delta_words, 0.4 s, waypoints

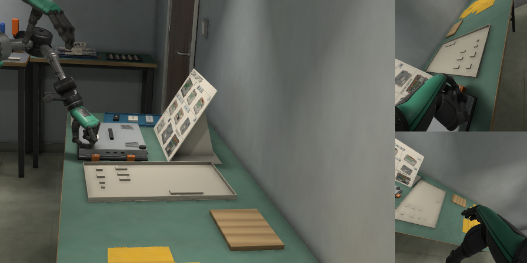R -373 216 1496, 0 100 0, 100 0 -6, 96, tips 15 -12 123, 21 106 124, 4 106 125, -13 107 122, -28 104 102. L -339 618 1860, 0 100 1, -86 0 51, 9, tips 18 -30 106, 18 -64 108, 7 -44 65, -10 -41 58, -22 -40 53. Base. Camera 658, 2 27 96, 100 -8 0

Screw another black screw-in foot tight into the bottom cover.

R near 1 tipaway 0 L right 1 near 2 cw 33 close 9t501490496i502511495m500499498r500499498l500499498 B500500500
